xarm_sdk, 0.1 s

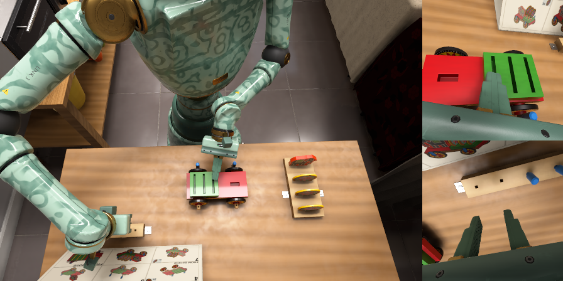R 336 -480 112, -18 12 -98, -54 -84 0, 34. L 373 -169 90, 57 -56 -60, -70 -72 0, 0. Base. Camera 558 -325 885, -34 25 -91, 56 83 1
right.set_servo_cartesian([335.7, -479.7, 111.5, -179.9, 12.7, -32.6])
right.set_gripper_position(260)
left.set_servo_cartesian([372.6, -169.2, 90.1, 179.9, -53.0, -44.2])
left.set_gripper_position(0)
base.move(0.0, 0.0, 0.0)

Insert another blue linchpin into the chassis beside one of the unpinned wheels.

right.set_servo_cartesian([314.8, -527.0, 115.3, -180.4, 8.1, -32.7])
left.set_servo_cartesian([373.0, -167.3, 79.9, 180.1, -51.5, -44.3])
base.move(0.1, 0.0, 0.0)
